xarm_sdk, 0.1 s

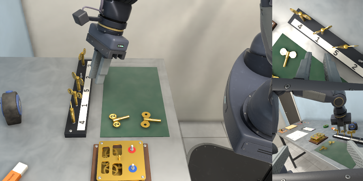R 272 -74 240, 29 96 -7, 94 -29 -16, 110. L 517 268 90, 16 34 -93, 81 -59 -8, 22. Base. Camera 265 748 510, 22 -72 -65, -94 -33 5
right.set_servo_cartesian([272.2, -74.3, 240.3, -113.4, -79.8, 6.4])
right.set_gripper_position(850)
left.set_servo_cartesian([517.0, 267.7, 90.2, -175.3, -21.7, 52.3])
left.set_gripper_position(169)
base.move(0.0, 0.0, 0.0)

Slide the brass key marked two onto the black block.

right.set_servo_cartesian([272.0, -74.4, 240.3, -113.6, -79.9, 6.5])
left.set_servo_cartesian([505.2, 278.1, 92.0, -175.3, -12.7, 50.8])
base.move(0.1, 0.1, 0.0)
